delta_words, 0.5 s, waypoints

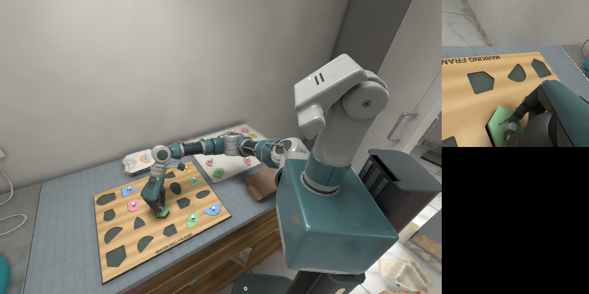R -237 691 508, 9 100 -3, -37 0 -93, 1, tips 15 35 124, 16 58 126, 7 44 64, -10 42 58, -22 42 52. Base. Camera 735, 1 60 80, 100 -2 0

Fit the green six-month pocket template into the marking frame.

R left 2 down 11 away 1 tipleft 1 close 1t501508497i501492498m500500500r500500500l500500500 B500500500
